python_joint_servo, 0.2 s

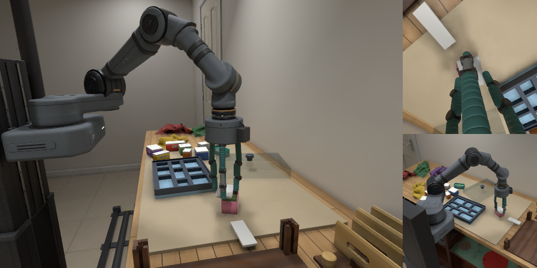R joints -37 75 51 86 -14 50 31, 523 -175 91, 0 -1 -100, -99 -14 0, 54. Torso joints 870. Base. Camera 355 -786 396, 17 96 -23, 98 -18 -3
arm.servo_j([-0.640, 1.307, 0.882, 1.508, -0.239, 0.868, 0.541])
arm.gripper.move(0.054)
torso.move(0.870)
base.move(0.000, 0.000, 0.000)

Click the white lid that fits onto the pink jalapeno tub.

arm.servo_j([-0.647, 1.263, 0.901, 1.478, -0.240, 0.880, 0.577])
arm.gripper.move(0.044)
